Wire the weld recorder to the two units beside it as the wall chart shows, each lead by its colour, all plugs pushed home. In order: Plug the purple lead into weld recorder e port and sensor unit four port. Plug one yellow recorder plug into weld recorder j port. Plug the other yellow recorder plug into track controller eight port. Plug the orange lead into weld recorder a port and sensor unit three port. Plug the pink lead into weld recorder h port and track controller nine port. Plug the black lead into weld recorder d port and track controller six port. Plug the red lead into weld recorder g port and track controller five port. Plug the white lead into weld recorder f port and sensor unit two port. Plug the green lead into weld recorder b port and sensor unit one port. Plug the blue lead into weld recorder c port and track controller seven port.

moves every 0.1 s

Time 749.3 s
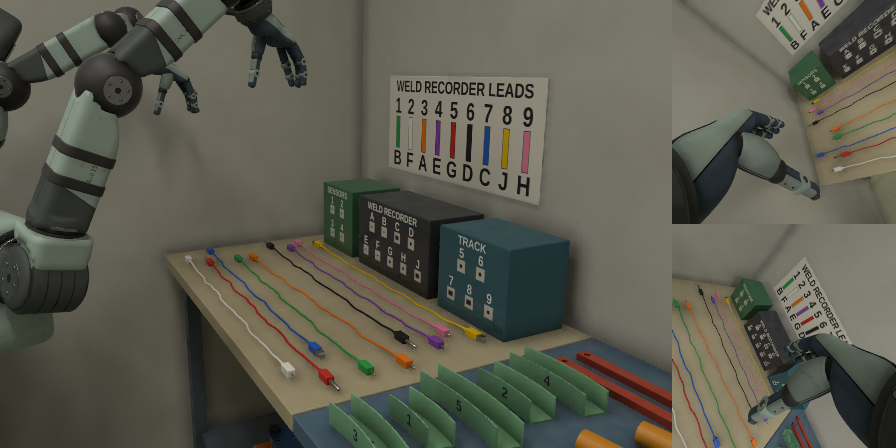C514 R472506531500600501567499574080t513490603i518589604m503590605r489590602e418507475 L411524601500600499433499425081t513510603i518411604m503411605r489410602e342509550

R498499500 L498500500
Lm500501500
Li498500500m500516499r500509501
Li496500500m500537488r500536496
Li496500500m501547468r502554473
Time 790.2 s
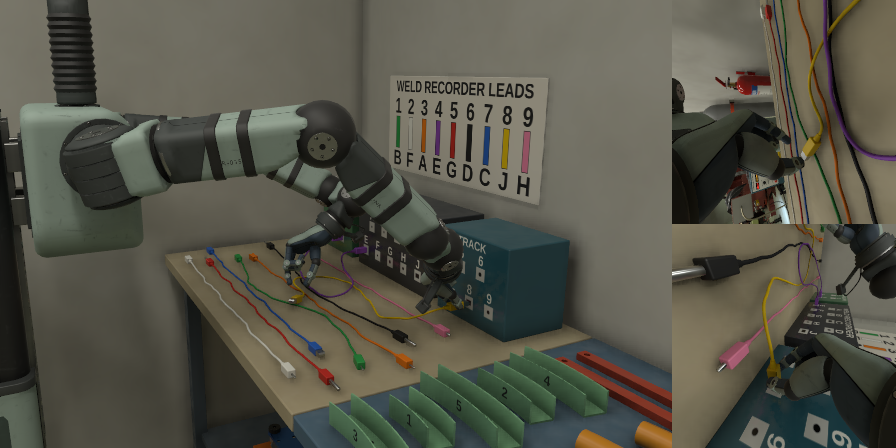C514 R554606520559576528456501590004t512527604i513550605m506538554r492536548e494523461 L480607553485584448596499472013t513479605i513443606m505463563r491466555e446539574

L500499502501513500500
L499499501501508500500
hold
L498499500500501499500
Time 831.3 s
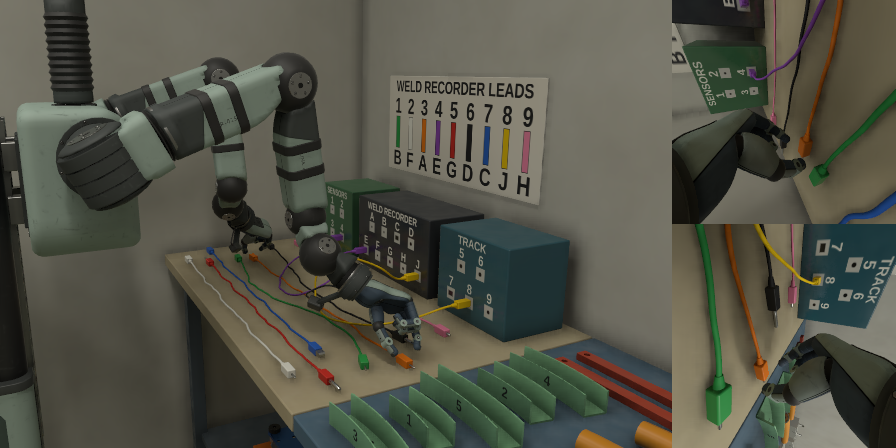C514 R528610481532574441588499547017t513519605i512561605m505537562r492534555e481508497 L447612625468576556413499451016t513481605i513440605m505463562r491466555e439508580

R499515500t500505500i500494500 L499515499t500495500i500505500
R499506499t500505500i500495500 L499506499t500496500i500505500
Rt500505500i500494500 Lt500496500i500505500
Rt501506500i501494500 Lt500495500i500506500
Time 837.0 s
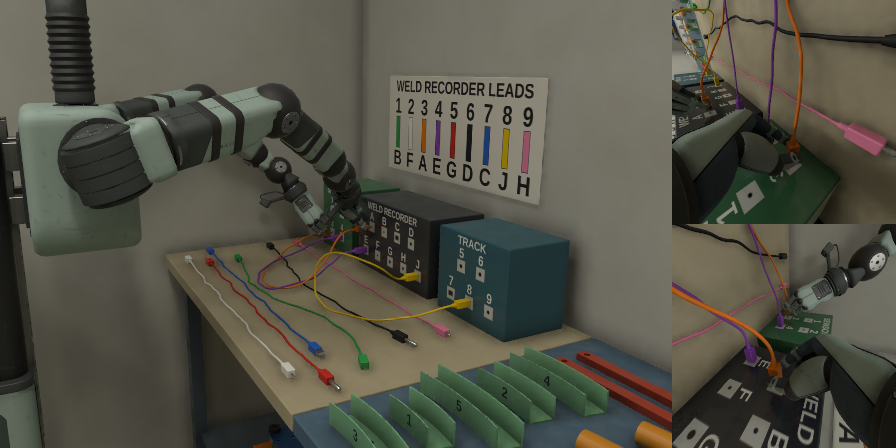C514 R516590604560576526458502591003t513528604i514550606m506537554r492536548e473519513 L489608651546575548460470586003t513472604i513450606m506463554r491464549e420521614

R504498499 L504498500
R504498499
Rt501509498i501491497 Lt500492498i501508498r500500499
Rt500510497i501490496 Lt500490497i502510497
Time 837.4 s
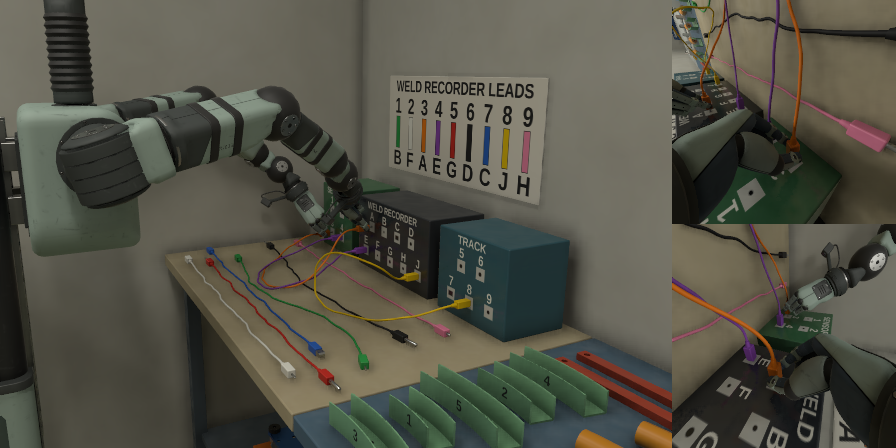C514 R517590604560576526458502591003t513528604i514550606m506537554r492536548e473520513 L490607651546575548459470586003t513472604i513450606m506463554r491464549e420522614

Rt500511497i501489496m500501499 Lt500489496i502511496m500499499
Rt501513496i502488496r500500499 Lt500488496i502513495r500500499
Rt501518493i503483493 L501499500t501483494i503518493
R504498499t503530486i506472485m500500501r500500501 L503499501t503471486i506528485m500500501
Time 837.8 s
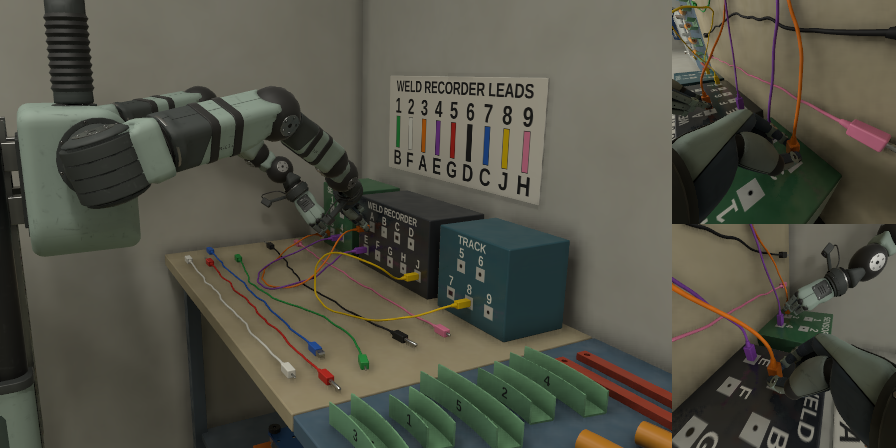C514 R517590604560576526458502591003t513529604i513550605m506538553r492536547e473520513 L490607652546575548460470586003t514471604i514450605m506462553r491464548e420522614

R506498499t505539477i508463475r500500501 L504498502t505462477i508537475
R508499499m500499500 L506498503i507537474m500501500
R509499499i509463474m500500499r500500499 L506498503m500500499
R509498499t505537477 L506498503
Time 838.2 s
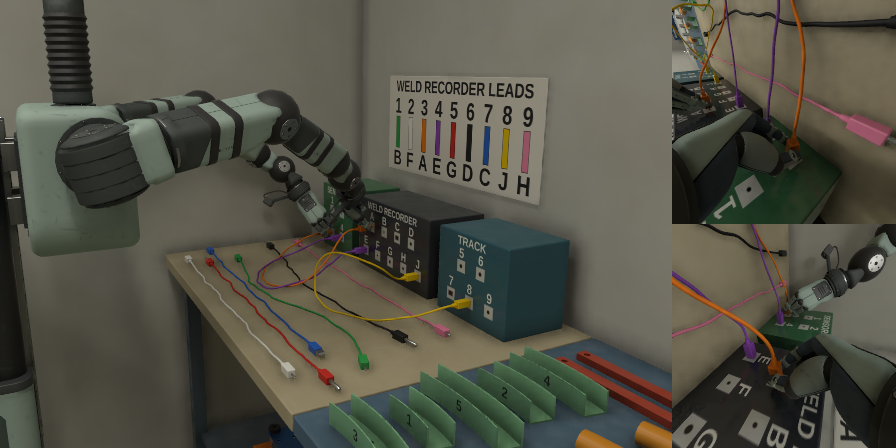C514 R518590604559576526458501591001t513530604i514550605m506537553r492536548e473521513 L491607653546575547460470587001t514470604i514450605m506463554r491464547e420525615

R510498499 L507498504
R512499499 L507498505
R512499498 L508498505
R512500498 L506499504
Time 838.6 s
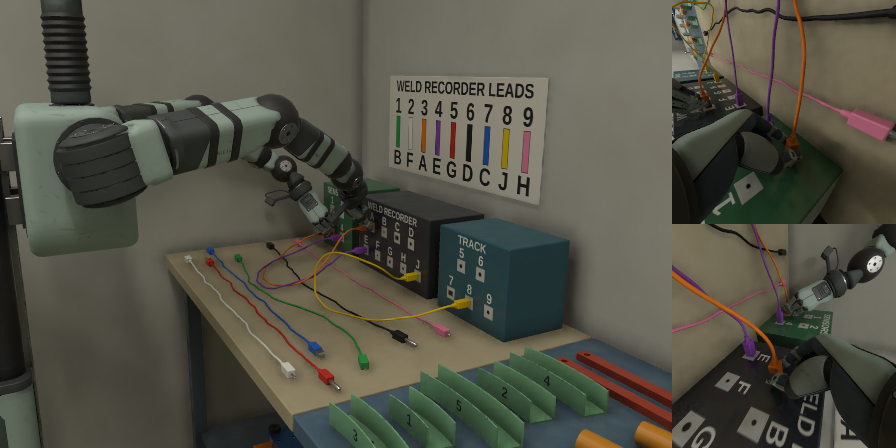C514 R519590604559576527457501590000t514532604i514551605m506538553r492536547e473523513 L492607653546575547460470587000t514469603i513450605m506462553r491464547e420527615

L505499503
R508499499t504535479
R508499500 L505499502
hold
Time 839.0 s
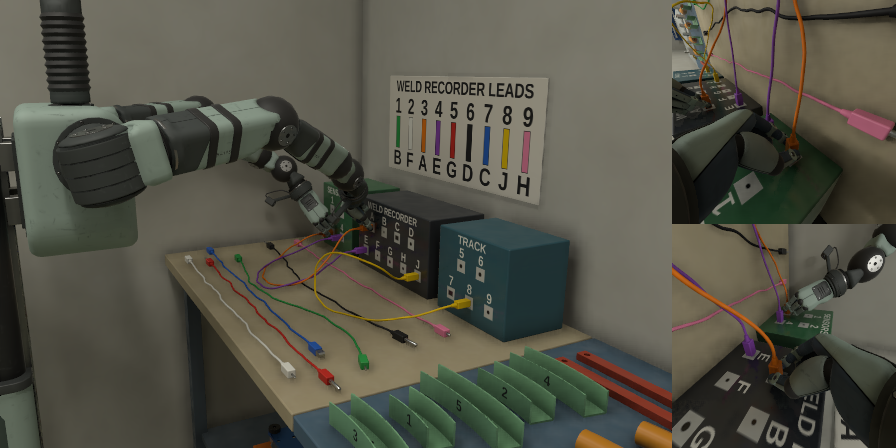C514 R519590605559576527457501590000t514532604i513551605m506538553r492536547e473524514 L492607653546575547460470587000t514469603i513449606m506462553r491464547e420527615

L506499502
R508499499 Lt504465479i509539473r500499499
hold
Rt502528485i506468482 Lt502472486i506532482
R506499499t501510496i502488496 L504499501t501490496i502512496r500501501
R504500499t500499500i500501500 L502499500t500500499i500499500r500501501
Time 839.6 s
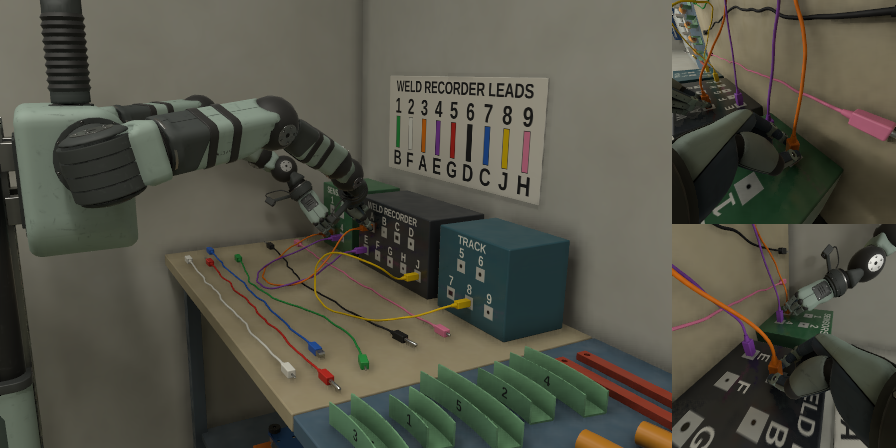C514 R519590605559576527458501591001t514531604i514552605m506538553r492536547e473524514 L493607653546575547460470587002t514470604i514449606m506462553r491464547e421527615

R502500499500500500500 L501499500500500500500t500500499
R498498497i499500500 L499498498t499500500i499499500
R490490494t500499500i500500499 L493492493
R483480489500501500500t500497500i500502500e501474491 L487483487t500502500i500497500
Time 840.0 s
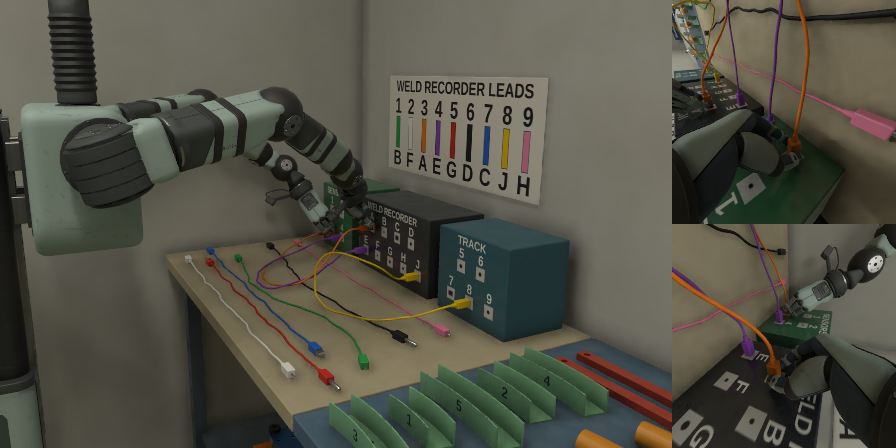C514 R518588604559576526458502591004t514529604i513554605m506538553r492536547e473520513 L492606652546575547460470587005t514472604i513447606m506462553r491464547e421523614

R478474480501504501500t500491500i500505499m500499502r500499502 L480475483500497499500t500506500i500494499m500501502r500501502
R478476471501509503500t499492500m500500505r500498505 L476473482500493499500t499507500m500502504r500501504
R484484465501513504500t499495500i499502500m500500505r500498505 L475478485500489498500t499505501i499498500m500500505r500501505e490462491
R492492463502516505500i499499500m500500505r500499505 L477486490499486497500m500500505r500501505
